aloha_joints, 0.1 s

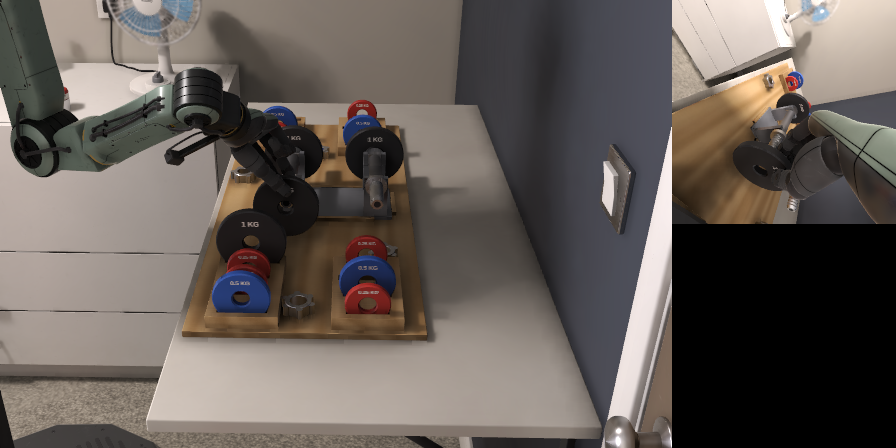R joints 58 2 117 49 -101 -111, 440 -268 129, 49 -29 -82, 51 86 0, 8, tips 21 42 148, 31 70 149, 8 69 149, -14 51 68. Torso joints 787. Base. Camera -144 -1385 738, 46 75 -48, 85 -52 1
[1.007, 0.038, 2.040, 0.859, -1.771, -1.929, 0.07, 0.021, 0.042, 0.148, 0.031, 0.070, 0.149, 0.008, 0.069, 0.149, -0.014, 0.051, 0.068, 0.787, 0.000, 0.000, 0.000]

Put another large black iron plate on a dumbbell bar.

[0.980, 0.025, 2.060, 0.851, -1.758, -1.909, 0.00, 0.021, 0.067, 0.138, 0.028, 0.059, 0.145, 0.007, 0.057, 0.144, -0.014, 0.051, 0.068, 0.787, 0.000, 0.000, 0.000]
